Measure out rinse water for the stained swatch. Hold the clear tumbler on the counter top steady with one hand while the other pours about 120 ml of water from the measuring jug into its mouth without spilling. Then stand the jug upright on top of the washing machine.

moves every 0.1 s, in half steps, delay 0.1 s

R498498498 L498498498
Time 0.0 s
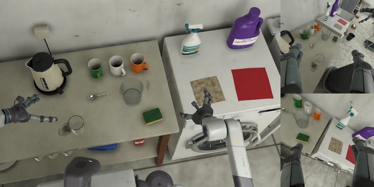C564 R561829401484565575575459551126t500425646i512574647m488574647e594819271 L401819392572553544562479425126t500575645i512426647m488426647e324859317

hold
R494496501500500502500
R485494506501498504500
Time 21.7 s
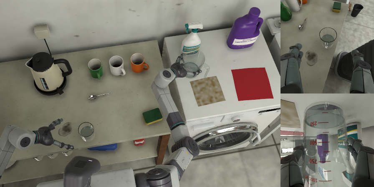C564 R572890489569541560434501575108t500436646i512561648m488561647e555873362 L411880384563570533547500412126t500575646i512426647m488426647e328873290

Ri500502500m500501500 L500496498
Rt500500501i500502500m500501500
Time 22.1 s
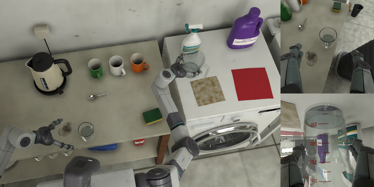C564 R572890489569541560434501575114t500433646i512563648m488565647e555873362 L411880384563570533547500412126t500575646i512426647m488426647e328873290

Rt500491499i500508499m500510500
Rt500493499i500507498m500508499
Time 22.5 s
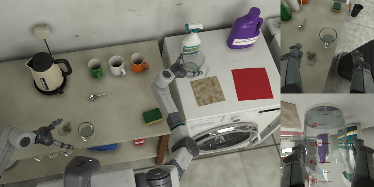C564 R572890489569541560434501575126t500425646i512571648m488575647e555873362 L411880384563570533547500412126t500575646i512426647m488426647e328873290

hold
R499494496i500501500
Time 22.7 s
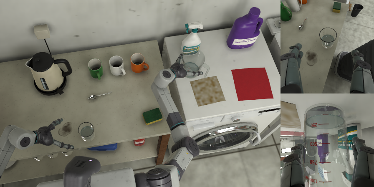C564 R572890489569541560434501575126t500425646i512573647m488574647e555873362 L411880384563570533547500412126t500575646i512426647m488426647e328873290

R495492493
R490490488
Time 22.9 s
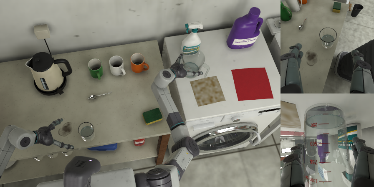C564 R572890489569541560434501575126t500425646i512574647m488574647e555873362 L411880384563570533547500412126t500575646i512426647m488426647e328873290

R481486481
R471478471
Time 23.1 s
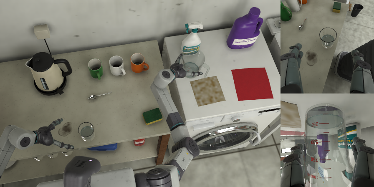C564 R571889488569541560434501575126t500425646i512574647m488574647e555874361 L411880384563570533547500412126t500575646i512426647m488426647e328873290

R460472463
R453464455
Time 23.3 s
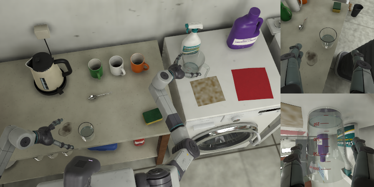C564 R568887485569541560434501575126t500425646i512574647m488574647e555875360 L411880384563570533547500412126t500575646i512426647m488426647e328873290

R446456450
R446450450e499506494
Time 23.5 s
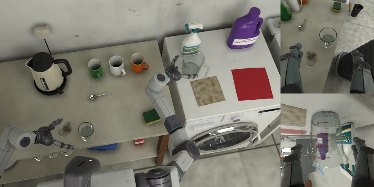C564 R563884481569541560434501575126t500425646i512574647m488574647e556876358 L411880384563570533547500412126t500575646i512426647m488426647e328873290

R451448455
R458450460
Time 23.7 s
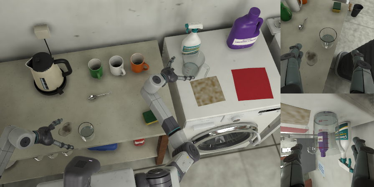C564 R557879475569541560434501575126t500425646i512574647m488574647e556877356 L411880384563570533547500412126t500575646i512426647m488426647e328873290

R467460468
R475470478
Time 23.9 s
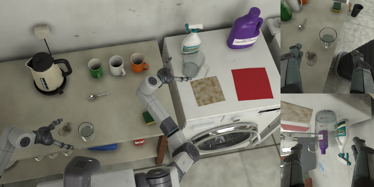C564 R552874471569541560434501575126t500425646i512574647m488574647e555877356 L411880384563570533547500412126t500575646i512426647m488426647e328873290

R486478485
R493486491
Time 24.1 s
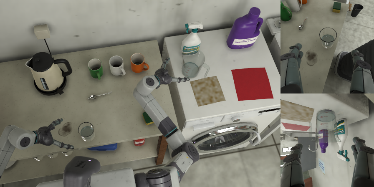C564 R549871469569541560434501575126t500425646i512574647m488574647e555878356 L411880384563570533547500412126t500575646i512426647m488426647e328873290

hold
hold
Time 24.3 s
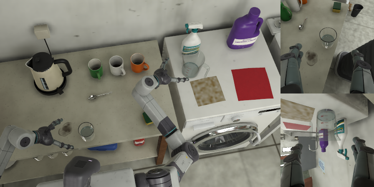C564 R548869468569541560434501575126t500425646i512574647m488574647e555878356 L411880384563570533547500412126t500575646i512426647m488426647e328873290

hold
hold
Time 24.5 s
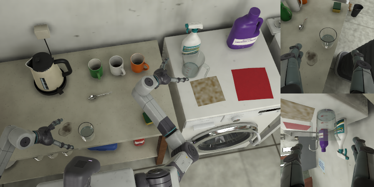C564 R548869468569541560434501575126t500425646i512574647m488574647e554878356 L411880384563570533547500412126t500575646i512426647m488426647e328873290

hold
hold
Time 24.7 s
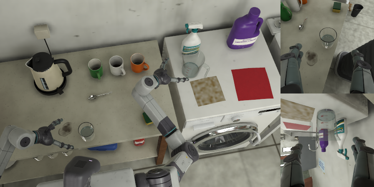C564 R548869468569541560434501575126t500425646i512574647m488574647e554878357 L411880384563570533547500412126t500575646i512426647m488426647e328873290

hold
hold
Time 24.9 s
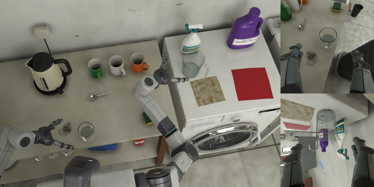C564 R548869468569541560434501575126t500425646i512574647m488574647e554878357 L411880384563570533547500412126t500575646i512426647m488426647e328873290

hold
hold
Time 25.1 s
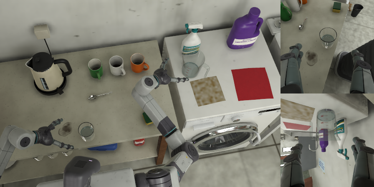C564 R548869468569541560434501575126t500425646i512574647m488574647e554878357 L411880384563570533547500412126t500575646i512426647m488426647e328873290

hold
hold
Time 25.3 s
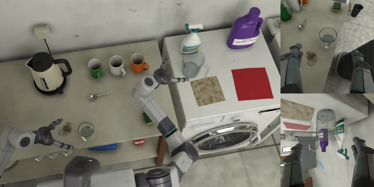C564 R548869468569541560434501575126t500425646i512574647m488574647e554878357 L411880384563570533547500412126t500575646i512426647m488426647e328873290

hold
hold
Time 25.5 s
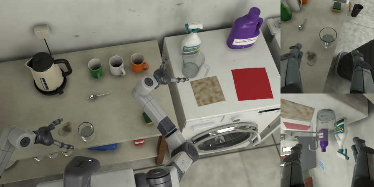C564 R548869468569541560434501575126t500425646i512574647m488574647e554878357 L411880384563570533547500412126t500575646i512426647m488426647e328873290

hold
hold
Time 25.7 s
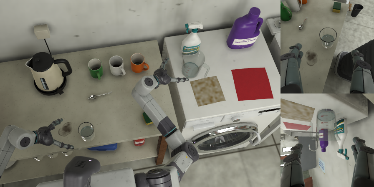C564 R548869468569541560434501575126t500425646i512574647m488574647e554878357 L411880384563570533547500412126t500575646i512426647m488426647e328873290

done
